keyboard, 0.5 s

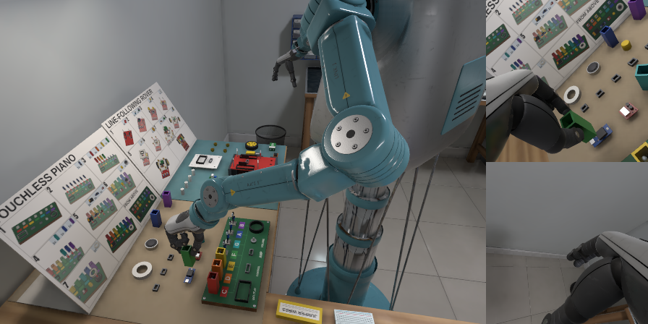R 166 414 1303, 0 100 0, -62 0 78, 96, tips 15 -12 123, 21 106 124, 4 106 125. L -142 566 519, 0 100 -1, 97 -1 -24, 7, tips 16 -33 124, 16 -64 125, 6 -45 63. Base. Camera 668, -1 53 85, 100 2 0

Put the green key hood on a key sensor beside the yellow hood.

L> d68 r13 w59 q3 x7
